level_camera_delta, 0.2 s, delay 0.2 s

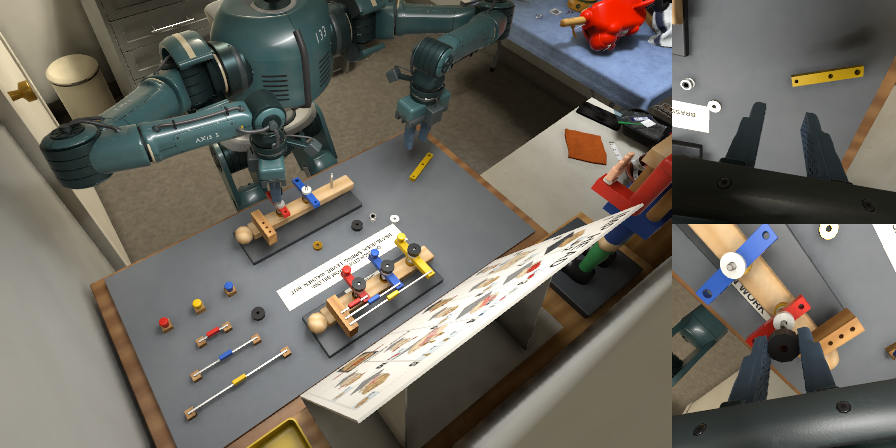R -113 702 604, 0 100 0, 16 0 -99, 26. L 198 681 746, 1 100 -1, 82 -1 57, 34. Base. Camera 1699, 2 80 59, 100 -2 0

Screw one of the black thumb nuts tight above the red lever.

R504517500500500500475 L500500500 B500500500
